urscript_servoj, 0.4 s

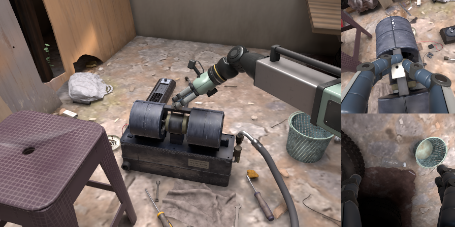R joints -25 100 255 0 -100 -65, 655 107 410, 0 0 -100, 0 100 0, 126, tips 0 -75 146, 12 74 147, -12 74 147. L joints 42 83 171 -44 -59 137, 464 742 296, -8 73 -68, 95 -16 -28, 7, tips 0 16 144, 12 0 144, -12 -17 147. Torso joints 30. Camera -313 536 857, 77 23 -60, 27 -96 -1
servoj([-0.4291, 1.7422, 0.255, -0.0007, -1.7426, -1.1419]) # right
rq_move(0) # right
set_thumb([0.000, -0.075, 0.146]) # right
set_index([0.012, 0.074, 0.147]) # right
set_middle([-0.012, 0.074, 0.147]) # right
servoj([0.7373, 1.4415, 0.171, -0.7624, -1.0295, 2.3887]) # left
rq_move(241) # left
set_thumb([0.000, 0.016, 0.144]) # left
set_index([0.012, 0.000, 0.144]) # left
set_middle([-0.012, -0.017, 0.147]) # left
set_torso([0.030])

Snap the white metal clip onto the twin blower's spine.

servoj([0.7378, 1.4310, 0.172, -0.7667, -1.0218, 2.3962]) # left
rq_move(255) # left
set_thumb([0.000, 0.010, 0.142]) # left
set_index([0.012, 0.001, 0.144]) # left
set_middle([-0.012, -0.006, 0.143]) # left
